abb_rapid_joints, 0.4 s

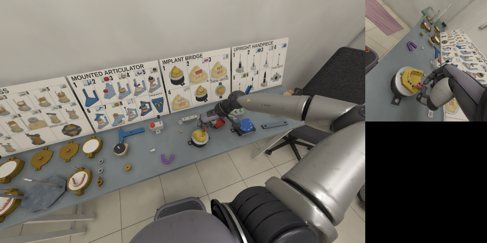R joints 139 66 21 110 140 42 109, 426 -206 96, 1 0 -100, 24 97 0, 2, tips 15 27 90, 15 47 92, 5 36 58, -8 35 52. Torso joints 752. Base. Head -14 54. Camera 122 -20 615, 57 -14 -81, -24 -97 0
MoveAbsJ [139.1,65.8,20.7,110.3,139.8,42.0,109.3], vmax, fine, tool0;
g_MoveTo 2.1;
Set_thumb [14.5,27.1,90.2];
Set_index [15.4,47.1,92.0];
Set_middle [5.3,36.5,57.9];
Set_ring [-8.0,34.7,51.9];
Set_torso [751.7];
Set_base [0.0,0.0,0.0];
Set_head [-13.9,53.9];

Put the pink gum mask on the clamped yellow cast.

MoveAbsJ [140.9,70.8,16.9,117.2,129.9,33.5,103.2], vmax, fine, tool0;
g_MoveTo 0.4;
Set_thumb [14.6,29.8,88.8];
Set_index [15.4,44.3,90.5];
Set_middle [5.2,36.5,57.9];
Set_ring [-8.0,34.7,51.8];
